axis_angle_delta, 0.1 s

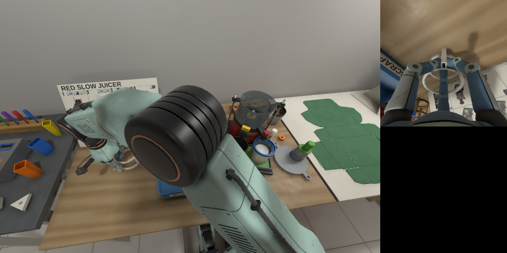R 356 457 92, 0 1 -100, 88 48 1, 10, tips 0 -12 146, 11 7 146, -11 6 146. Base. Head -8 51. Camera 56 199 644, 62 -9 -78, -14 -99 0

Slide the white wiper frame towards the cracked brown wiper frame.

position: 0.0 -2.7 0.0; rotation: -0.04 0.00 -1.00 5.5; gripper: 0.0; thumb: 0.0 1.2 -0.6; index: -1.4 -1.1 -0.9; middle: 1.5 -0.8 -0.9
base: 0.0 0.0 0.0
head: 0.2 0.0
